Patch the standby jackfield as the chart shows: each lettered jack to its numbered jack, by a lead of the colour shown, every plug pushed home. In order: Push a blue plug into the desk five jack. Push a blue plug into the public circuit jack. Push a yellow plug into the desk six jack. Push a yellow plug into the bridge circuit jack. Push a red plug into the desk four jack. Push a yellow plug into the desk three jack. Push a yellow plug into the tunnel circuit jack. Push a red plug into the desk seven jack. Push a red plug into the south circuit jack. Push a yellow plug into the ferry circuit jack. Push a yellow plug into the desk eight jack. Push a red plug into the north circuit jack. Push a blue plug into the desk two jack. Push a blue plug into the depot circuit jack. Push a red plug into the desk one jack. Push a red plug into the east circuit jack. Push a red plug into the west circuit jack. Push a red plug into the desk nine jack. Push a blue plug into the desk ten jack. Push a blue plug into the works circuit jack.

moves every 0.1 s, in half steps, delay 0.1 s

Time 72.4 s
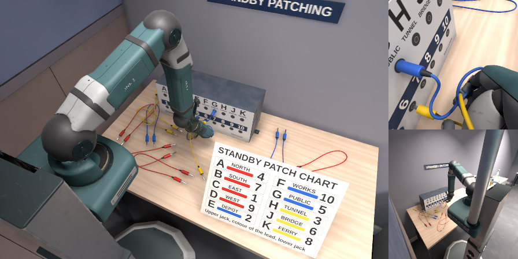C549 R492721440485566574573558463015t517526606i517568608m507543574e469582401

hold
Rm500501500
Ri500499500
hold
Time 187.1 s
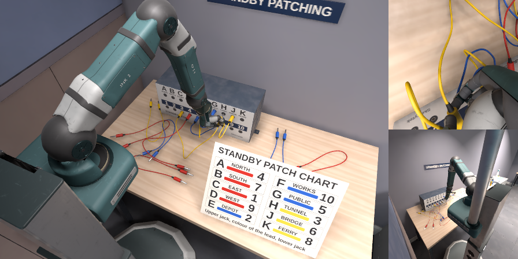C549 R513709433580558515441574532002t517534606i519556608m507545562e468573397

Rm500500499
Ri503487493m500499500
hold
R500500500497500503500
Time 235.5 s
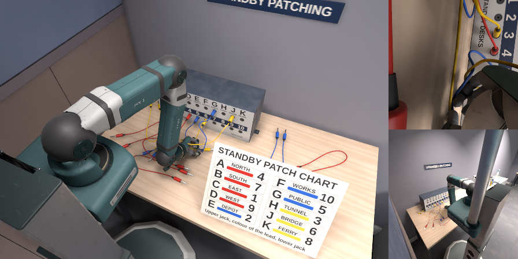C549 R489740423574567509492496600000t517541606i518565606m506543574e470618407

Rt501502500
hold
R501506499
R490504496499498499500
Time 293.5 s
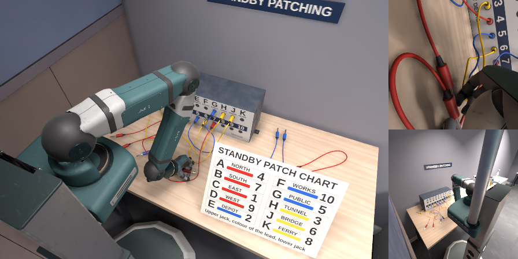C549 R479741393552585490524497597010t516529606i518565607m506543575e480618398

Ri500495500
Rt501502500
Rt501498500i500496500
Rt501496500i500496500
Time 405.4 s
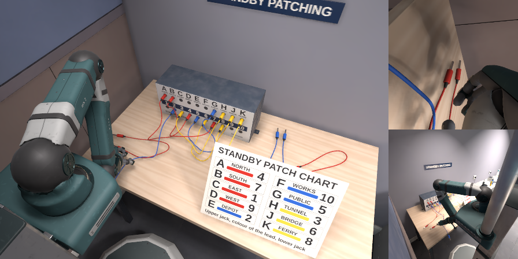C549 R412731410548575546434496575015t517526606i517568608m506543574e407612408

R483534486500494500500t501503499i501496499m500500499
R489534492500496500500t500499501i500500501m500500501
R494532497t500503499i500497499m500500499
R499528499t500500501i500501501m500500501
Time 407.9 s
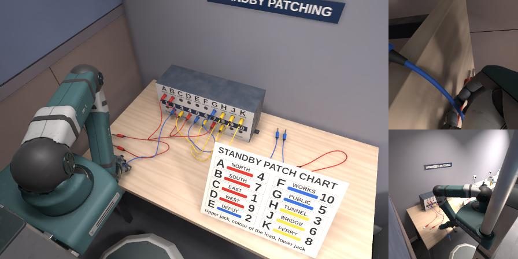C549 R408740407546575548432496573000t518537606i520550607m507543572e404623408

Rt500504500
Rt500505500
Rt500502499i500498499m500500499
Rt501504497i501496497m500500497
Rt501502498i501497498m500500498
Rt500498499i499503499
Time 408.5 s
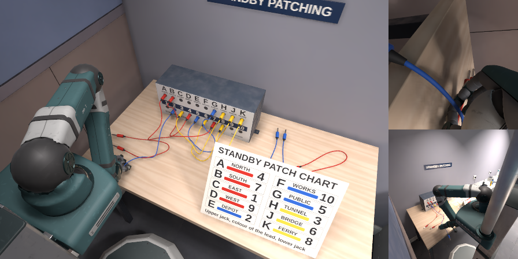C549 R408740407546575548432496573000t518540606i520551607m507543573e404623408

Rt500493501i498510500m500500501
Rt500492500i498511500m500500502
Ri499509501
Rt500496500
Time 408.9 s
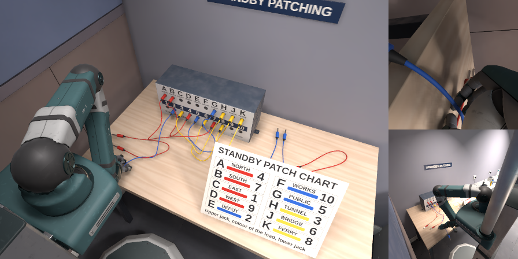C549 R408740407546575548432496573003t518534606i518560607m507543574e404623408

hold
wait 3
R500498500
R499492499
R500488497
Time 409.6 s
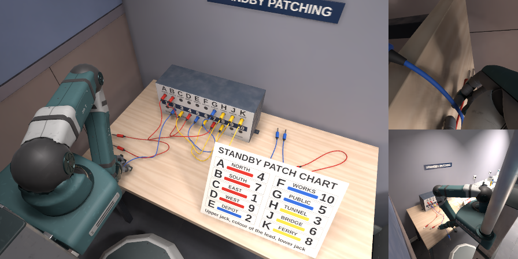C549 R408740407546575548432496573007t517531606i518563608m507543574e404623408

R500488497
R499490499500498500500
hold
hold
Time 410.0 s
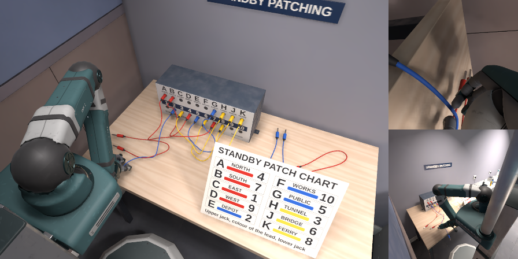C549 R408738407546575548431496572007t517531606i518563608m507543574e403621408

R501500499500500500500
hold
R500500500
hold
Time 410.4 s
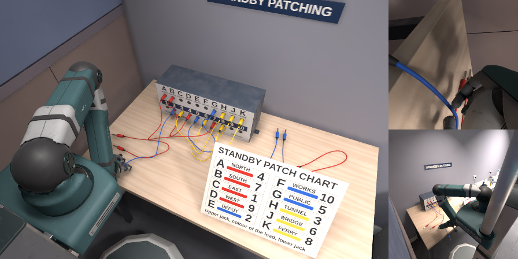C549 R408738407546575548431496572007t517531606i518563608m507543574e403621408

Rt500505500i500495500
hold
Ri500495500
Ri501495500
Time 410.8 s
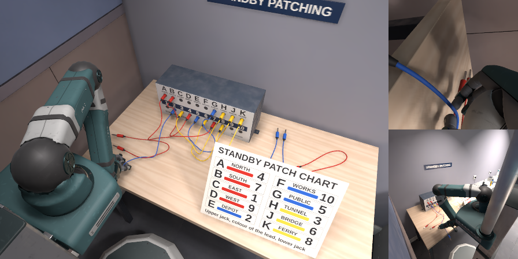C549 R408738407546575548431496572001t517535606i518559608m507543574e403621408

Ri501495500
Rt500496500i501495500
Rt500496500i500495500
Ri500495499
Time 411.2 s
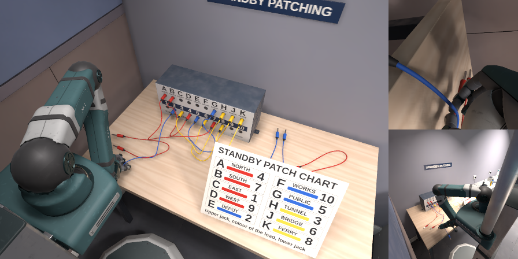C549 R408738407546575548431496572000t517534606i519553608m507543574e403621408

Ri500495499
Rt500502499i500499499
Rt501505498i501497498m500500498
Rt501509496i501495496m500500497
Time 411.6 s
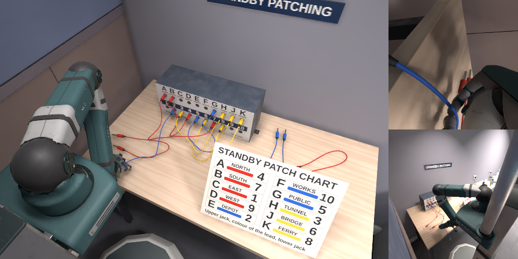C549 R408738407546575548431496572000t517533606i519549607m507543574e403621408

Rt501509496i501493495m500500497
Rt501508497i501493496m500500497
Rt501508497m500500497
Rm500500497
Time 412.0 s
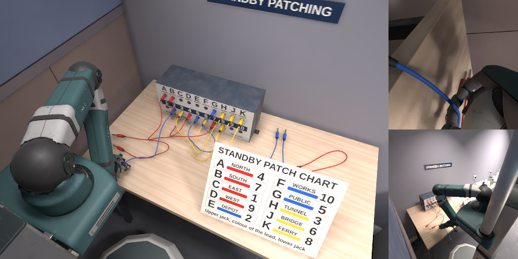C549 R408738407546575548431496572000t518537605i520547606m507543571e403621408

Rt501509497i501493496m500500497
R500498500i501493495m500500497
R507486504496502499500t501509496i501492495m500500497
R516470510493504496500m500500497
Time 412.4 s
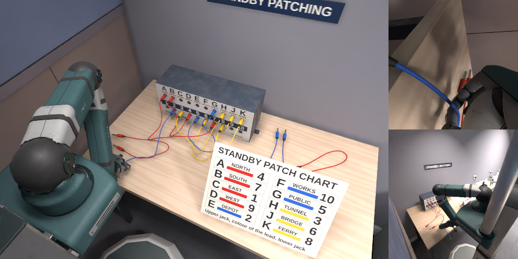C549 R408737407546575548431497572000t518538606i520548607m507543567e403620408

R523456517490504496500m500500497
R527450518487506496500m500501498
R534450517484508496500
R543452514484508496500m500501499
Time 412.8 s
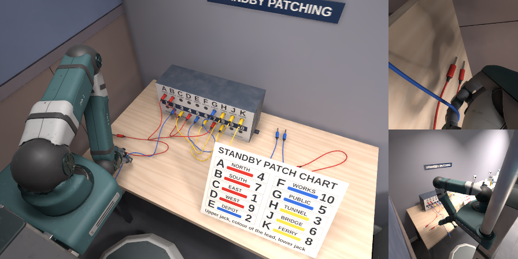C549 R413728410550577540434505575000t518538606i520547607m507544564e407606408

R548456511483510494500m500501499
R552460509483512497500
R555464509483512497500
R559468508483512497500
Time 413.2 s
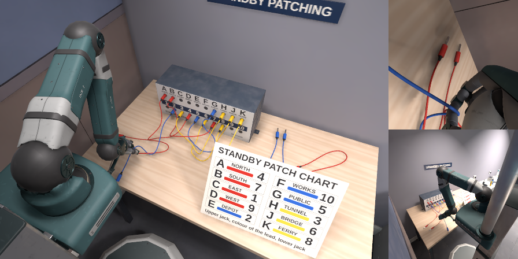C549 R423719412555579526440516579000t517538606i520547607m507545563e416588405

R559470505483512497500
R561470504484514499500
R562476500486514500500
R564482495489516500500
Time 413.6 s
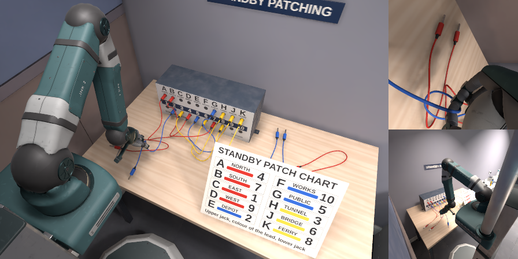C549 R436713412558581512448526581000t517538606i520547607m507545563e425575398

R565486491493518501500
R565492485497518500500
R566496481499518499500
R565498480499518499500
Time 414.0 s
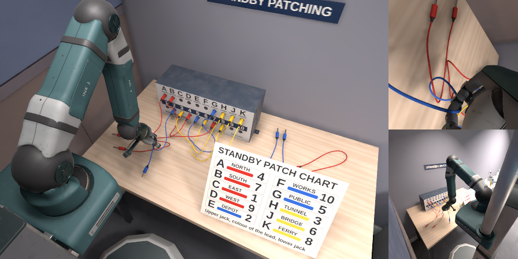C549 R449711410558582500458529586000t517538606i520547607m507545563e434569392

R559500480500518500500
R551500483500516500500
R534500488500510500500
hold
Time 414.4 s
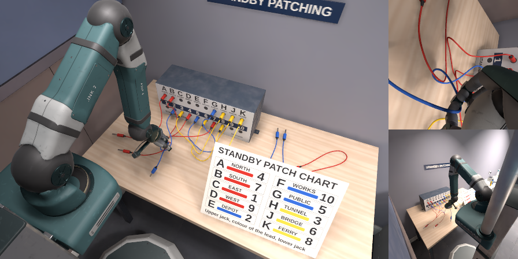C549 R460711406557582493469529590000t517538606i520547607m507545563e443569388

hold
hold
hold
hold
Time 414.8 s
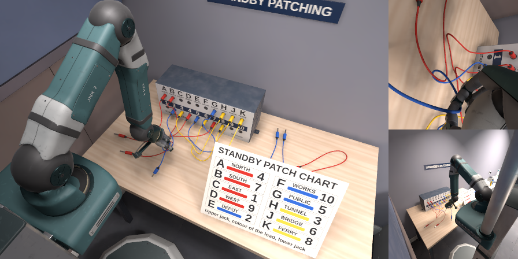C549 R461711406557582493469530591000t517538606i520547607m507545563e444569387

R508514491503506500500
R518528484508514500500
R524536479514518500500
R525542477516520498500
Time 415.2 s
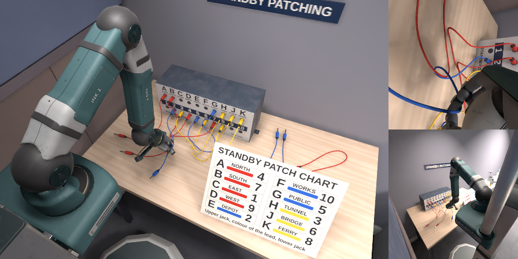C549 R464715403557582492476526594000t517538606i520547607m507545563e447573388

R527544476516522498500
R527544476514522500500
R525544474514522500500
R524546473517522500500
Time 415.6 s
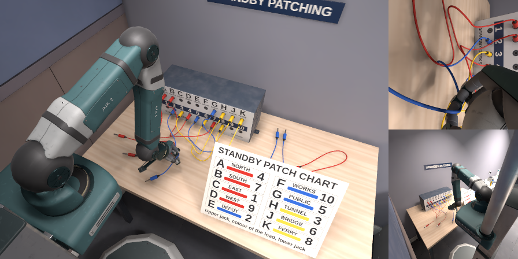C549 R469724398556583492491515598000t517538606i520547607m507545563e455586389

R521546473517522500500
R522544474516522501500
R520540474513520501500
R515534479513516501500
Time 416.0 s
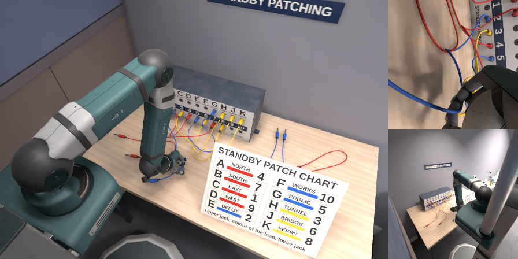C549 R474734393554584493508503600000t517538606i520547607m507545563e463600387

R508520489508510500500
hold
hold
hold
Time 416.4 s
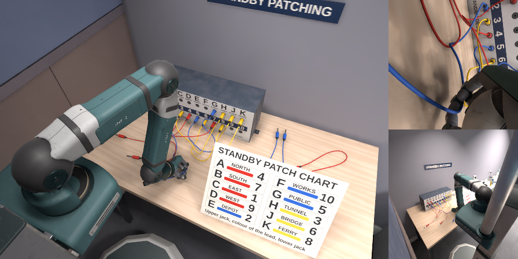C549 R475738391553584494514499599000t517538606i520547607m507545563e466608386

hold
hold
hold
Rt501505497i501497496m500500501
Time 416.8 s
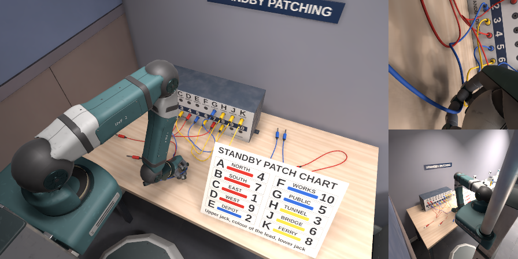C549 R475737391553584494514499599000t517538606i520547607m507545563e466607386

Rt500496501i499509500m500499505
Rt499488501i498520501m500498510
Rt499485501i497521501m500499509
Rt500489500i496520500m500500507
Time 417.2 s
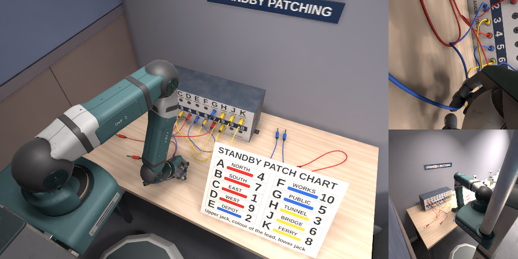C549 R475737391553584494513499599005t517532607i519560607m507543569e466607386

Rt500493500i496513499
Rt500497500i497506500
hold
Ri499500500m499500500
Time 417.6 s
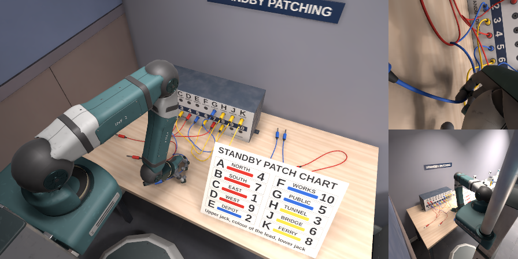C549 R475737391553584494513499599022t517523606i516575607m507544574e466607386

Ri499499500
Ri499498500m499499500
hold
Ri499497500
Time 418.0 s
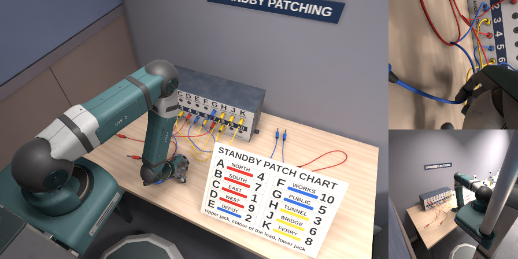C549 R475737391553584494513499599022t517522606i516574608m506543574e466607386

hold
R501492499i500497500
R501482499m501501501
R500470500
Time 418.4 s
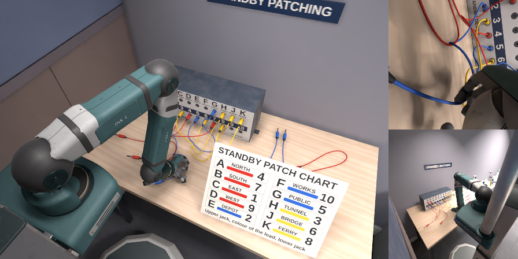C549 R475736391553584494514499599020t517522606i517572608m506543574e466607386

R500462500
R500472500
R500488500i499499499
Rm500500499
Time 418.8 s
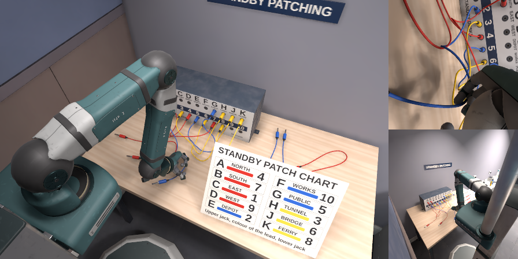C549 R475730391553584494513499599020t517522606i517571608m507544575e465600385

Ri499500499
hold
hold
Ri500501500
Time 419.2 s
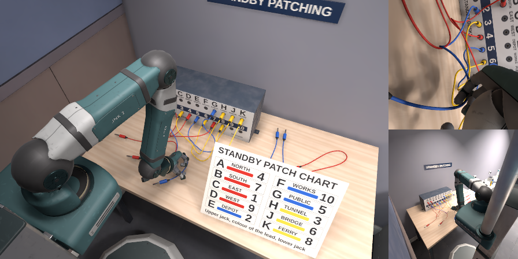C549 R475730391553584494513499599020t517522606i517571607m507544574e465600385

hold
hold
hold
R487510496500496497500t500502500i500498501
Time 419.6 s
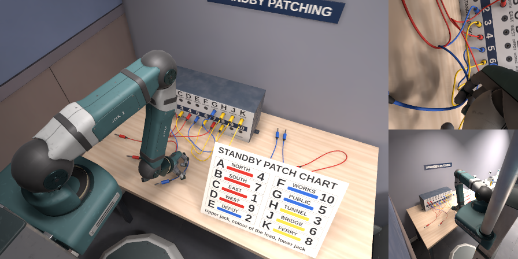C549 R475730391553584494513499599021t517522606i517572607m507544574e465600385

R472522492500490494500i500498500
R460526489500486492500i500498500
R456524488501486490500t500503499i500497499
R452512486501484490500t500499500i500500501
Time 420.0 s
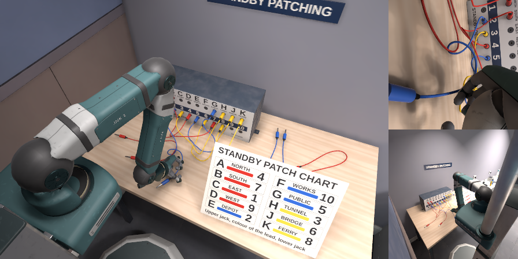C549 R469734389557582498506498600018t517524606i517570607m507544574e464607388

R450500485501484490500t500502499i500497499m500500499
R450490485501484490500t500499500i500501500m499500500
R453484485501484490500
R456482485503484491500m500500501
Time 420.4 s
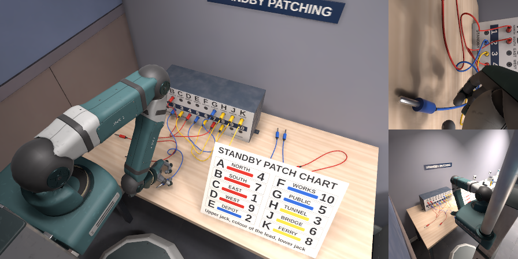C549 R459734386563577506494497600016t517525606i517568607m506544574e459615392

R462482488503486491500
R477490492
hold
hold
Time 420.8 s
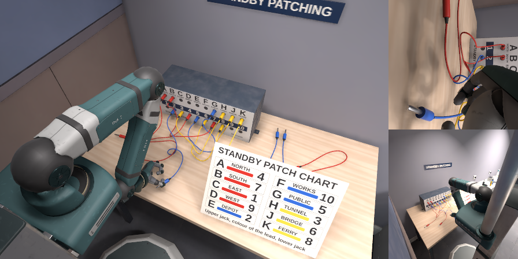C549 R452730384566574512486497599017t517524606i517569607m506544574e454619395

hold
R514492500499506501500
R533486498497514506500
R554490497497520506500
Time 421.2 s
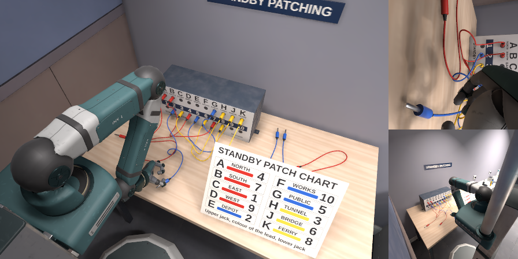C549 R454730384565575510489497599017t517524606i517569607m506544574e455618394

R568498497499520501500
R561506498501516496500
R542512500503508494500
R521510501501504496500
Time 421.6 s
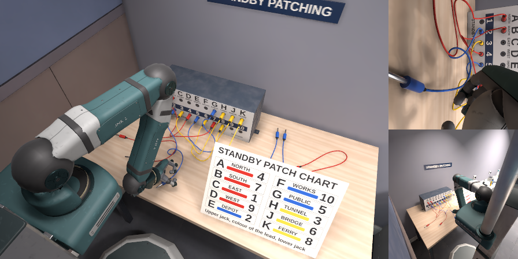C549 R467730383566575501502497600017t517524606i517569607m506544574e464612388

hold
R501500499
hold
R497500500
R482506499500496500500
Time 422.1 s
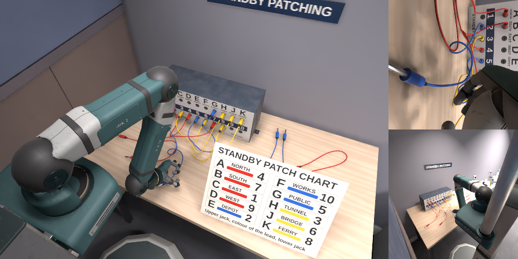C549 R468731383567574501503496600017t517524606i517569607m506544574e465613386

R463512497500490500500
R445518496500486500500
R436524493500482500500
R450528496500486500500
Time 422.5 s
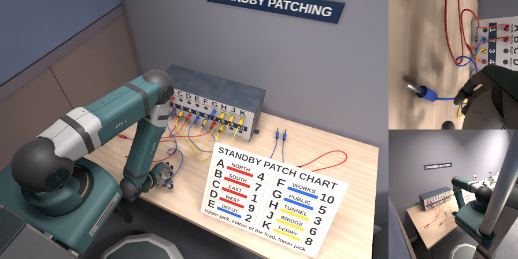C549 R460734383566574506495497600017t517524606i517569607m506544574e461618390

R472530500500492500500
R489530500500496500500
R496526499
R497516500
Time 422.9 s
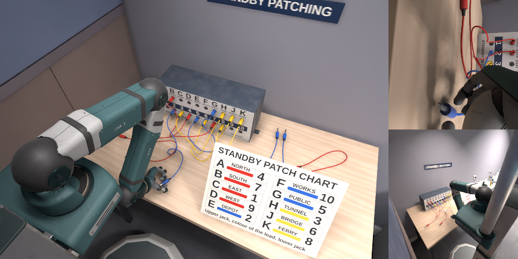C549 R454740382566574510489497599017t517524606i517569607m506544574e455627392

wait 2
Rt502499501i500501501
Rt502504501i500496501
R501500501
R501498501i500495500
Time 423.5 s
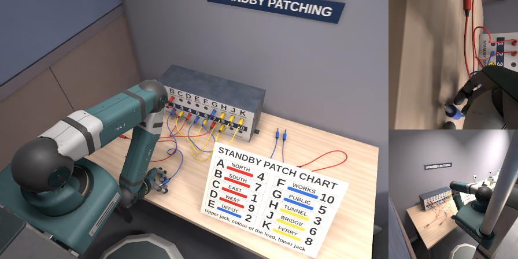C549 R454741382566574510489497599017t515524606i517569607m506544574e455629392

Rt502503500i501495500
Ri500495500
Rt501502500i501495500
Rt500497500i500495500
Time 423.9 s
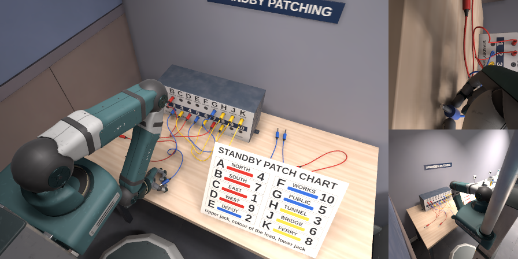C549 R454741383566574510489497599010t517529606i518563608m506544574e455628392

Ri501495500
Ri501495500
Ri500495500
Ri500495500
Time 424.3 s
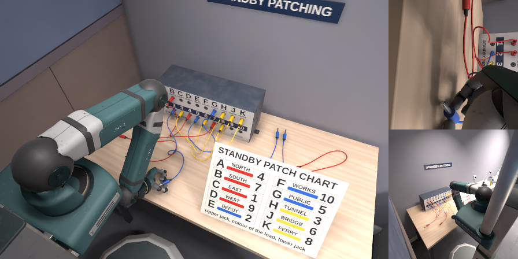C549 R454741383566574510489497599010t517526606i518558608m506544574e455628392

Ri500495499
hold
Rt501503499i501498498m500500499
Rt501505499i501497498m500500497
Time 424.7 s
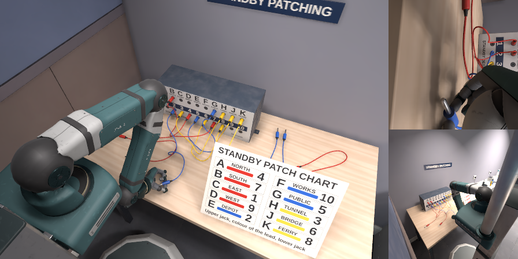C549 R454740383566574510489496599009t517525606i519555608m506544574e455628392

Rt501505499i501497498
Rt500505499i501495498m500500497
Rm500500497
Rm500500497
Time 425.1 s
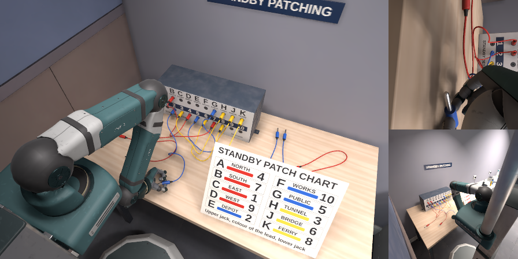C549 R454740383566574510489497599005t518529606i519555608m507544572e455628392

Rm500500497
hold
Rm500500497
hold
R501496501t500503498i501493496m500500497
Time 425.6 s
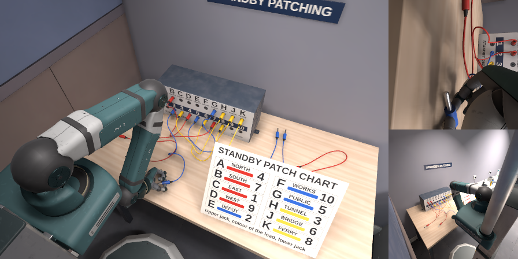C549 R454740382566574510489497599005t518530606i519555608m507544567e455628392

R500476503t500504498i501492496m500500497
R499462513500496500500t500502498
R493474538500490500500t499500499i500495497m500501498
R491498552500486500500t499499499m500501500
